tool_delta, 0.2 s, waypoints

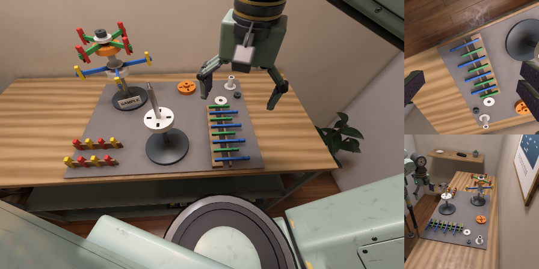R 72 234 261, 0 100 0, -95 0 33, 120. Base. Camera 538, 0 81 59, 100 0 0

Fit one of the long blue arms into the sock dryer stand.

R500500500500500500500 B497526441
